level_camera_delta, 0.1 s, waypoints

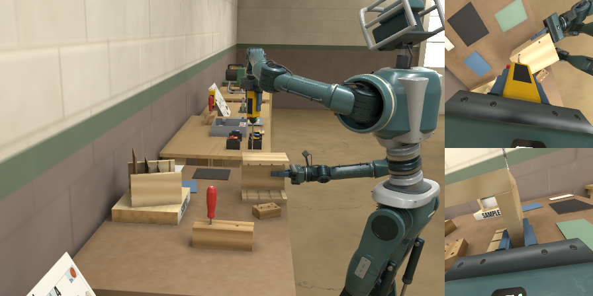R 223 588 1837, -100 -1 1, 1 1 100, 18. L 131 313 1839, 1 100 0, 70 0 -71, 42. Base. Camera 680, 0 25 97, 100 -1 0

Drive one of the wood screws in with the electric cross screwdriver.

R500498500499500501482 L502514500499499500490
